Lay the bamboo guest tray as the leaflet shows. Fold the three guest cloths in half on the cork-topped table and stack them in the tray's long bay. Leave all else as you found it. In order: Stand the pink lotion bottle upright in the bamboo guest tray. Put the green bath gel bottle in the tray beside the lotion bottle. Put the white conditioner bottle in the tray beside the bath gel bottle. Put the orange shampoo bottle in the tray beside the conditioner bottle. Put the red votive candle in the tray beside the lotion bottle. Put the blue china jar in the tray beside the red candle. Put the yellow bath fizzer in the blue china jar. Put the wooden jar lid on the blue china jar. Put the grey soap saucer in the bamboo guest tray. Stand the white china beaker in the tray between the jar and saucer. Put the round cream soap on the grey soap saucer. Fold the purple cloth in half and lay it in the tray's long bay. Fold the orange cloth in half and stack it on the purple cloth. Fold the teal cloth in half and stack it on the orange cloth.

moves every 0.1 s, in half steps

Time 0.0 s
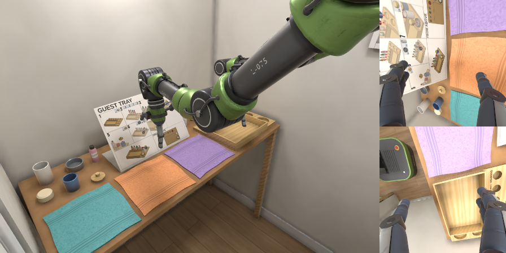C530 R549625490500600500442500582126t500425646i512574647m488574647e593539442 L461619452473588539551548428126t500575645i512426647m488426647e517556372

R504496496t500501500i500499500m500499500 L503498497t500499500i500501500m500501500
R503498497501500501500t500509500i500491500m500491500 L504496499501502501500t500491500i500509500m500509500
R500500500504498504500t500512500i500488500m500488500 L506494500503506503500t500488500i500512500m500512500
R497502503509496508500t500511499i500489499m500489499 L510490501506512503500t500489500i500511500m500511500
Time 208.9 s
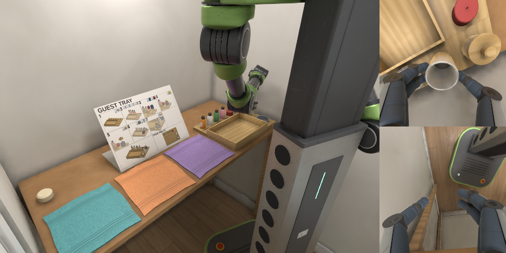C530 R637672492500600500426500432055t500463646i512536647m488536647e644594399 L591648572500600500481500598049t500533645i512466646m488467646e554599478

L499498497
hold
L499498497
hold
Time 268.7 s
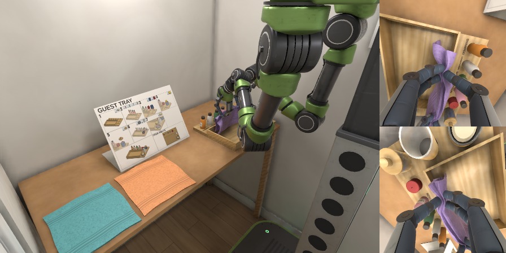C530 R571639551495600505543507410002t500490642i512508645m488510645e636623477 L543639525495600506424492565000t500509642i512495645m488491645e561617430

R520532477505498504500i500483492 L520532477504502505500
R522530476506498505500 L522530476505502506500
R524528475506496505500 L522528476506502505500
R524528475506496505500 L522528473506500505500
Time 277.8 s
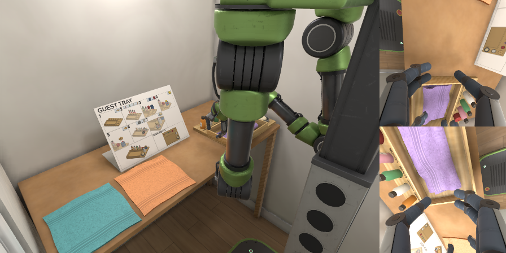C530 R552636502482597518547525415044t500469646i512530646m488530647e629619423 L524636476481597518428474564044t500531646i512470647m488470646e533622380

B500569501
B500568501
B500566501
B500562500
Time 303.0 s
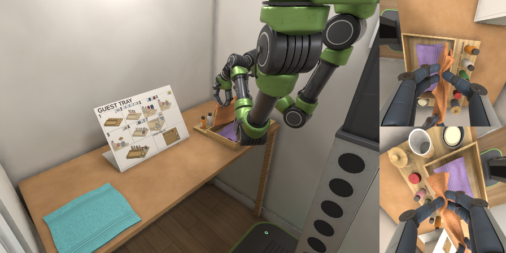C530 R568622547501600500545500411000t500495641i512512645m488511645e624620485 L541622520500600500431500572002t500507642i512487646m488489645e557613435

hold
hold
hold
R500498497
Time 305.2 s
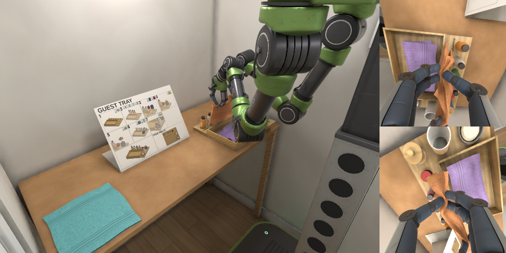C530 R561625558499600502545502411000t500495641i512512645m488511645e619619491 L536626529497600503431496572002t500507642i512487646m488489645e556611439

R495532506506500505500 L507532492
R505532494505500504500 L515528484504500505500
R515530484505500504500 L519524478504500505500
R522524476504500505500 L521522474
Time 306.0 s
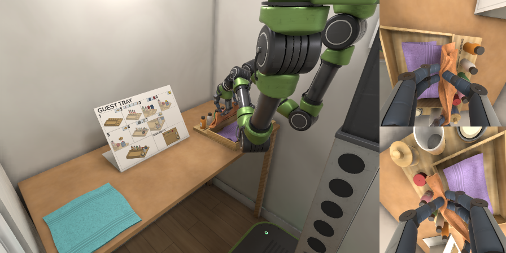C530 R566634553495600506545508411000t500495641i512512645m488511645e629622481 L542635523493600507431490572002t500508642i512488646m488489645e559616429

R524524472505500504500 L520526477504500505500
R525526474 L520526477
R524526475504500505500 L520526477502500503500
R524528475 L520526477504500502500
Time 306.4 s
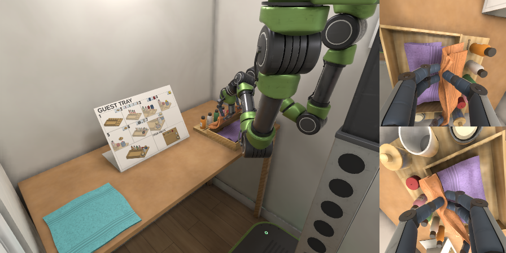C530 R570638549493599508545511411000t500495641i512512645m488511645e635623474 L545639520491599508431488572002t500508642i512488646m488489645e560618423

R524528475504500505500 L519526476505500504500
R522526473505500504500 L519526476
R524526472 L519526476502500503500
R524526472504500502500 L519526478502500503500
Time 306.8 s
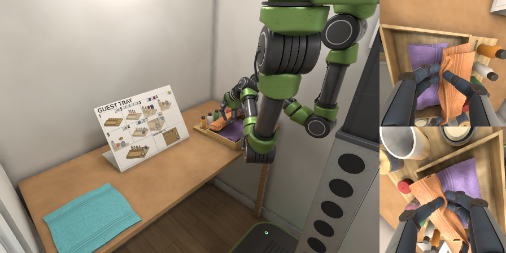C530 R573642546491599510545513412000t500495641i512512645m488511645e642623467 L548643517490599510431485571002t500508642i512488646m488489645e561620418

R525526474502500503500 L520526477502500503500
R525526474504500505500 L520526477504500502500
R525526474 L520526477504500502500
R524526472504500502500 L520526477504500502500
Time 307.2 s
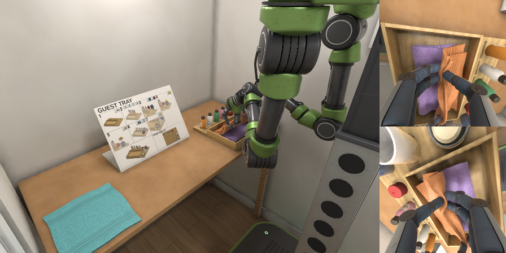C530 R578647541489599512544516412000t500494641i512512645m488511645e648622461 L551648513488599512432483571002t500508642i512488646m488489645e561621412

R522526473504500502500 L520524477504500505500t500482490
R522526473504500502500 L520524477
R525526474504500505500 L520524477502500503500
R525526474 L520526477504500502500
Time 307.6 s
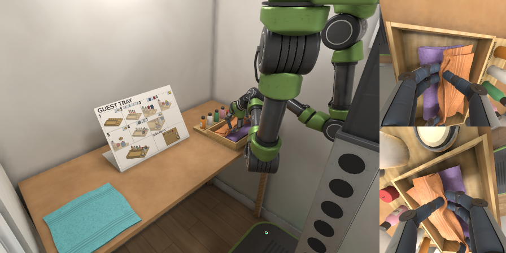C530 R581652537487598514544518412000t500494641i512512644m488511645e654620455 L554652510486598514432480571002t500508642i512488646m488489645e561622408

R525526474504500505500 L520524477504500502500
R522524476 L519522478
R520522477504500502500 L516520481502500503500
R517518482 L514516485
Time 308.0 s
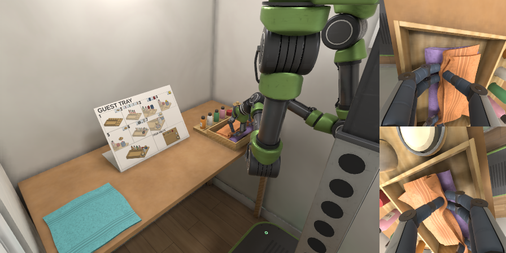C530 R585656534486598515544520412000t500494641i512512644m488511645e660618449 L557656507485598515432478570002t500508642i512488646m488489645e561622403

R514514485 L510514487
R507508490501500502500
hold
hold
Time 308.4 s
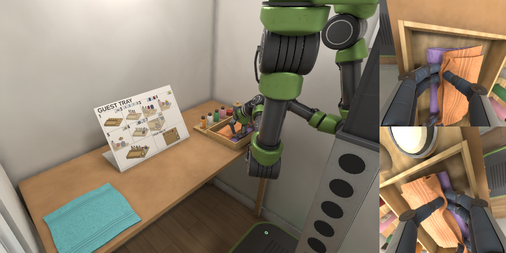C530 R586657532485598516544521413000t500494641i512512644m488511645e662617447 L558658506484597516433478570002t500508642i512488646m488489645e561622402

hold
R502494499 L500494497
R502486499 L500486500
R502478499499500498500 L500478500
R502472499 L498472501499500498500
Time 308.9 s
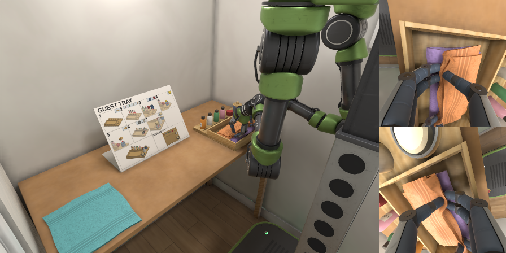C530 R586656532485598516544521413000t500494641i512512644m488511645e662617447 L558656506484598516433478570002t500508642i512488646m488489645e561622402

R498468501498500497500 L495466504
R496466505498500497500 L492464509498500497500
R492464509498500497500 L487464512498500497500
R488466511496500495500 L484466515496500495500
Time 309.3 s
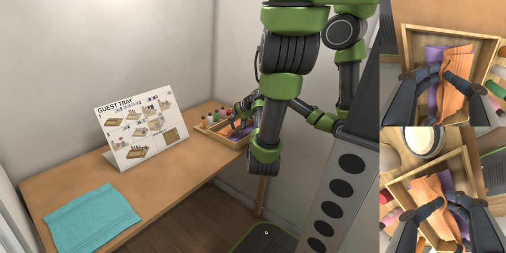C530 R586651533487598515544519412000t500494641i512512644m488511645e660618449 L557651507486598514432480571002t500508642i512488646m488489645e562622405

R484468515496500495500 L480468517496500495500
R480470517495500496500 L477470520495500496500
R479472518495500496500 L478472521
R478472521495500496500 L477474522495498496500
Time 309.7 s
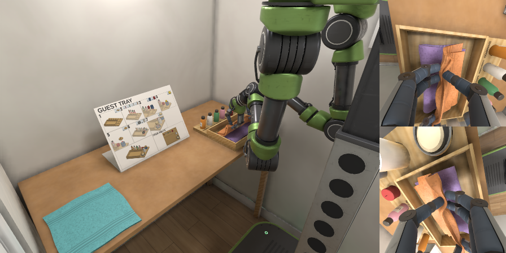C530 R583646536489599512544516412000t500495641i512512645m488511645e654620455 L554646511488599512432483571002t500508642i512488646m488489645e562621410

R478474521496500495500 L478474521
R478474521496500495500 L476474521496500495500
R477474520496500495500 L476476521
R477474520 L476476521498500497500
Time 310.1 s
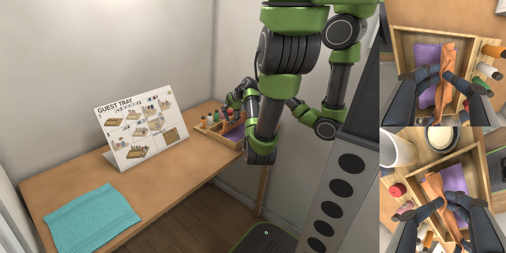C530 R579642540492599510545512411000t500495641i512512645m488511645e647622462 L550642515490599510431486571002t500508642i512488646m488489645e561620416

R477476520498500497500 L477476522498500497500
R477478520498500497500 L477478522498500497500
R477478520496500498500 L476480521496500498500
R480480517496500498500 L477480520496500498500
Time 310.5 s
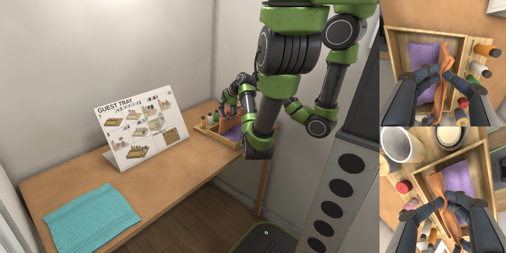C530 R575638543493599508545510411000t500495641i512512645m488511645e641623468 L546639519492599508431489572002t500508642i512488646m488489645e560619422

R484484515498500497500 L482484516498500497500
R487488510 L487486512
R492490506499500498500 L492490506499500498500
hold
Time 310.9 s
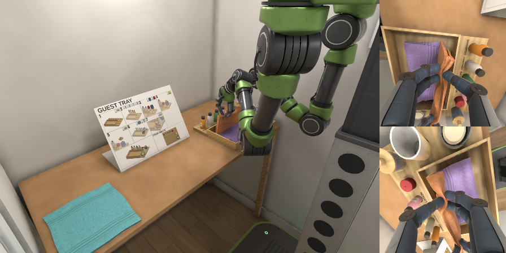C530 R573636546495600506545508411000t500495641i512512645m488511645e637623472 L544636521494600506431491572002t500508642i512488646m488489645e559617426

hold
hold
hold
hold
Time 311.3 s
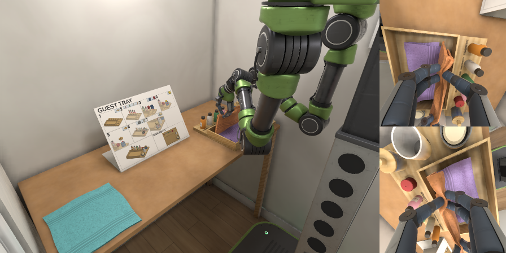C530 R573636546495600506545508411000t500495641i512512645m488511645e637623472 L543636521494600506431491572002t500508642i512488646m488489645e559617426

hold
hold
hold
hold
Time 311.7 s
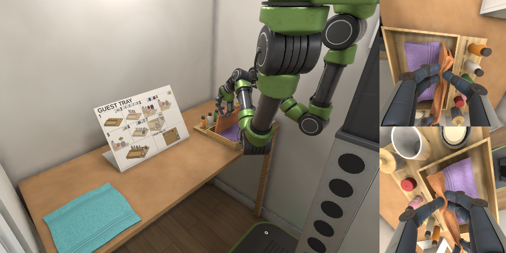C530 R573636546495600506545508411000t500495641i512512645m488511645e637623472 L543636521494600506431491572002t500508642i512488646m488489645e559617426

hold
hold
hold
hold
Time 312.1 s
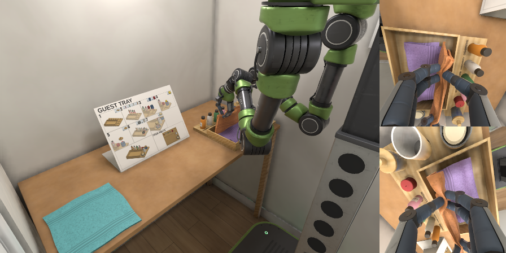C530 R573636546495600506545508411000t500495641i512512645m488511645e637623472 L543636521494600506431491572002t500508642i512488646m488489645e559617426

hold
hold
hold
hold
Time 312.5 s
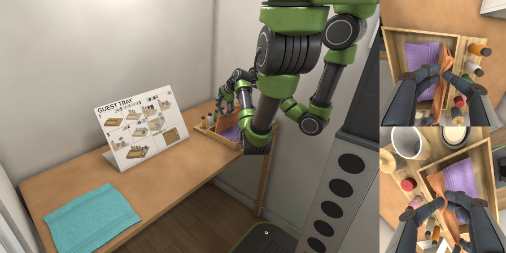C530 R573636546495600506545508411000t500495641i512512645m488511645e637623472 L543636521494600506431491572002t500508642i512488646m488489645e559617426

hold
R497500502 L498502501
R492500506 L496506505
R487500512 L497510502501500502500
R484502515 L502516499
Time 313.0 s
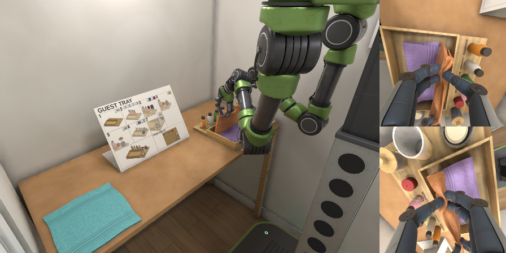C530 R572636547495600506545508411000t500495641i512512645m488511645e636623473 L543637522493600506431491572002t500508642i512488646m488489645e559617427

R485506514501500502500 L508520491504500502500
R489512508 L512522486505500504500
R497520500504500502500 L514522482
R504524492505500504500 L516522481505500504500
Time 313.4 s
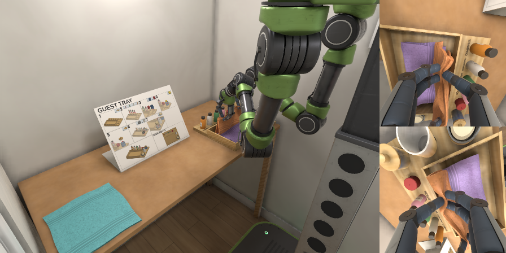C530 R570638549494600506545508411000t500495641i512512645m488511645e635623474 L544641521492599508431488572002t500508642i512488646m488489645e560618423

R510526487505500504500 L516522481
R515526484504500505500 L516522481504500502500
R517526482504500505500 L517522480502500503500
R518524481505500504500 L518522481502500503500
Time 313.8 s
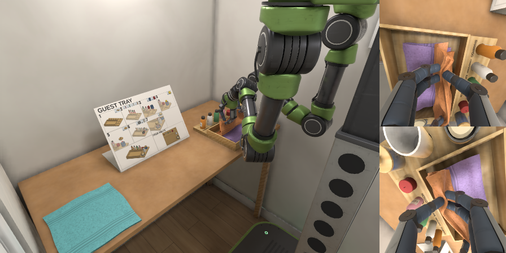C530 R572643547492599509545511411000t500495641i512512645m488511645e640623470 L547644518490599510431486571002t500508642i512488646m488489645e561620418

R517522480505500504500 L517522480502500503500
R519522478 L517520480504500502500
R519522478502500503500 L517520480505500504500
R519522478504500505500 L517520480
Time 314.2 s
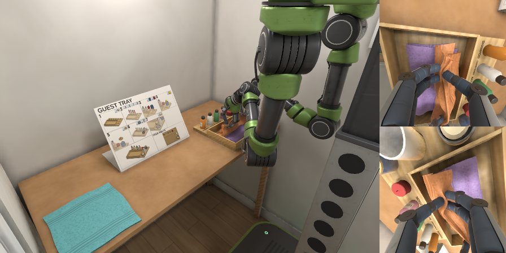C530 R574647544490599511545514412000t500495641i512512645m488511645e645622464 L550648515489599512432484571002t500508642i512488646m488489645e561621413

R519524478 L517520480502500503500
R520524480505500504500 L517520480502500503500
R520522480 L518522481502500503500
R519522478504500502500 L518522481504500502500
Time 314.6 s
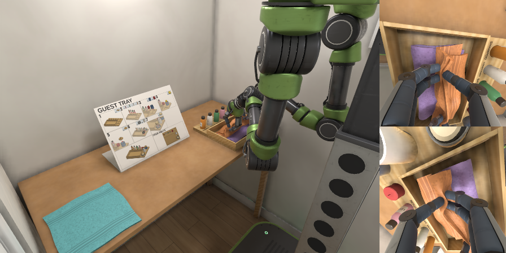C530 R577650542488598513544517412000t500494641i512512644m488511645e650621459 L552651513487598513432482571002t500508642i512488646m488489645e561622409

R519522478502500503500 L517522480504500502500
R519522478504500505500 L517520480502500503500
R518522481 L516518481502500503500
R517520482504500502500 L514518482502500503500
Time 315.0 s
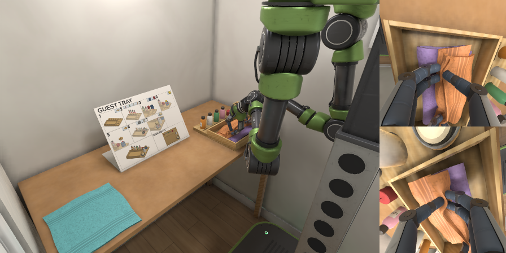C530 R580655538486598515544519412000t500494641i512512644m488511645e655620454 L555655509485598515432479571002t500508642i512488646m488489645e561622405

R515518484504500502500 L514516485
R512512486 L510512487
R507508490 L506506491501500502500
hold
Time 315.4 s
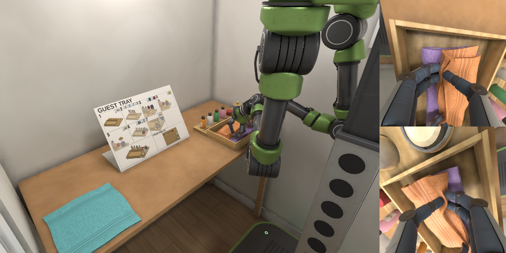C530 R583657536485598516544521413000t500494641i512511644m488511645e658619451 L557657507484598516433478570002t500508642i512488646m488489645e561622403

hold
L502500499
hold
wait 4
R498492501 L497494500
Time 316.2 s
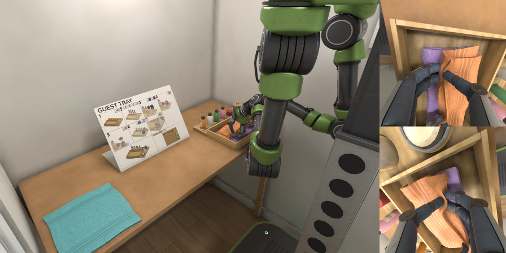C530 R583657536485598516544521413000t500494641i512511644m488511645e659619451 L557658507484597516433478571002t500508642i512488646m488489645e561622403

R497486502499500498500 L497488502499500498500
R495478506 L494478505
R493472508496500498500 L490472507498498497500
R492466509495500496500 L487466510496498495500
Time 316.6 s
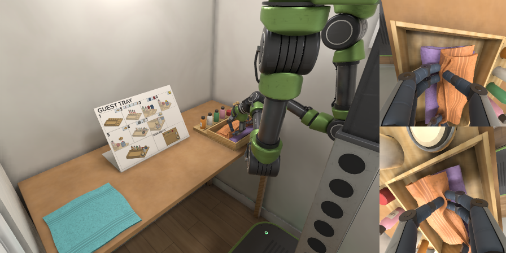C530 R582654537486598515544519412000t500494641i512512644m488511645e657619452 L556654508485598515432479571002t500508642i512488646m488489645e561622404

R490462510494500495500 L487462512496500495500
R488458511495500494500 L488460514496500495500
R488458511496500495500 L487460512495500496500
R487456512496500495500 L485458514495500496500
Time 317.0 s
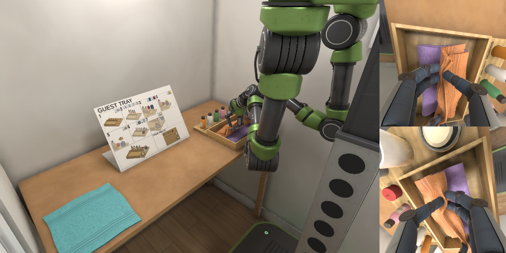C530 R580648539489599512545516412000t500495641i512512644m488511645e652621457 L554648511488599512432483571002t500508642i512488646m488489645e562622409

R487458512495500496500 L485458514495500496500
R485458514495500496500 L485460514496500495500
R484460515495500496500 L484460515496500495500
R484460515496500495500 L484460515496500495500
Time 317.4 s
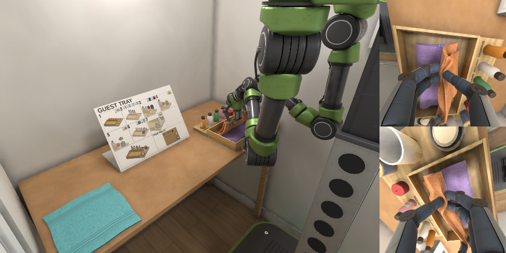C530 R578642541491599509545512411000t500495641i512512644m488511645e646622463 L552643513490599510431486571002t500508642i512488646m488489645e561620415

R484460515496500495500 L483460518495500496500
R482460516496500495500 L482462516495500496500
R480460517496500495500 L482462519495500496500
R480462517496500495500 L480462517496500495500
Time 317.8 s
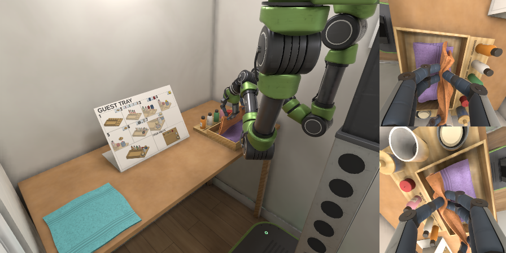C530 R574635545494600507545509411000t500495641i512512645m488511645e639623470 L548636517493600507431490572002t500508642i512488646m488489645e561619421

R482462516496500495500 L480462517496500495500
R483462518495500496500 L480462517
R483462518495500496500 L480462517498500497500
R482464519495500496500 L480464517495500496500
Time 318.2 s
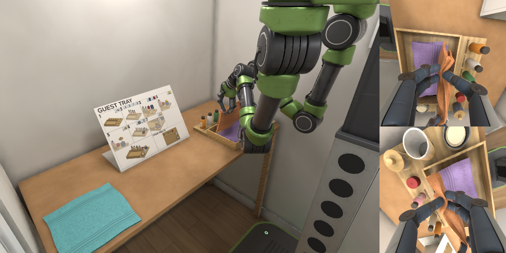C530 R572630547496600505545506411000t500495641i512512645m488511645e632622477 L545630520495600505431493572002t500508642i512488646m488489645e560617428

R477466520496500495500 L480466520
R474470522 L478468521495500496500
R474474525498500497500 L475472524
R472480526 L474478525498500497500
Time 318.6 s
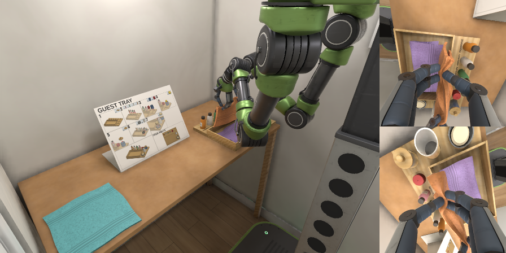C530 R567625552498600502545503411000t500495641i512512645m488511645e626621484 L541625524497600502431496572002t500508642i512488646m488489645e558614434

R472486529 L472484526
R472492529499500498500 L470490527
R472498529 L470496527
R475510524501500502500 L474508525
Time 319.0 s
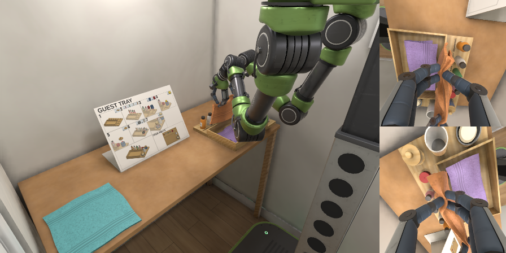C530 R563624557499600501545502411000t500495641i512512645m488511645e620619490 L537624529498600502431497572002t500507642i512488646m488489645e556611439

R480522517502500503500 L480520517504500502500
R492530506505500504500 L492532506505500504500
R504534495506500505500 L505534494506500505500
R514530482 L514532482
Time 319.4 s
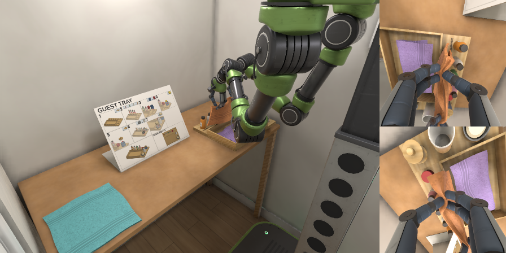C530 R561629558497600504545505411000t500495641i512512645m488511645e621619489 L535629530496600504431495572002t500508642i512488646m488489645e556612438

R521526474505500504500 L521526474505500504500
R526524471504500505500 L526524471505500504500
R526522471504500505500 L526524471
R527524472504500505500 L526526471502500503500
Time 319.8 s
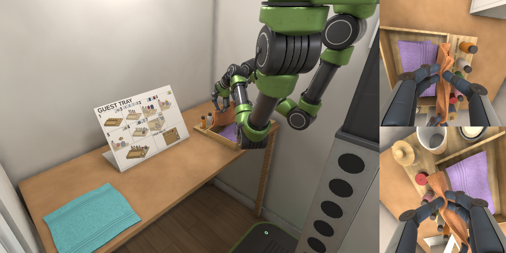C530 R565633554495600506545508411000t500495641i512512644m488511645e627621482 L539633526494600506431492572002t500508642i512488646m488489645e558615432

R526524471 L526526471504498505500
R524528472504500502500 L524528472
R524528472505500504500 L524528472504500505500
R524530475 L522528473505500504500
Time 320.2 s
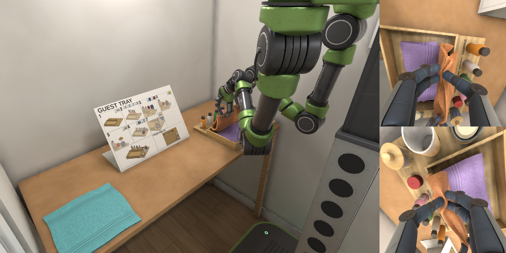C530 R569638550493599508545510411000t500495641i512512644m488511645e634623475 L543638522492599508431489572002t500508642i512488646m488489645e559617426

R524530475505500504500 L522532473505500504500
R524530475504500505500 L524532475
R524530475504500505500 L522532476502500503500
R524530475504500505500 L522530476504500505500
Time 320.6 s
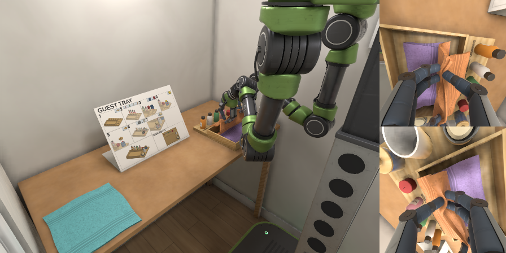C530 R572642547491599510545513412000t500495641i512512644m488511645e641623469 L546642519490599510431486571002t500508642i512488646m488489645e561619419

R524532475505500504500 L522530476
R522532476 L522532473505500504500
R521532474505500504500 L522532473505500504500
R521530474 L522532473
